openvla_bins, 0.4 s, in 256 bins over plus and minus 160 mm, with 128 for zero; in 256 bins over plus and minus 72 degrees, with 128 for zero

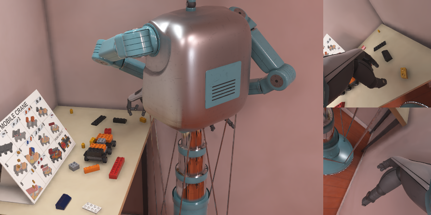R 300 98 2009, 42 83 37, -78 12 62, 96, tips 15 -12 123, 21 106 124, 4 106 125. L -119 28 1966, 0 89 45, 100 3 -7, 28, tips 15 -17 124, 15 -77 125, 6 -44 74. Base. Camera 982, -1 -89 -45

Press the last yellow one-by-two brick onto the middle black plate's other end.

128 128 128 128 128 128 255 128 128 128 128 128 128 128 128 128 141 128 145 129 174 151 75 128 128 128 128 128 128 128 128 128 128 128 128
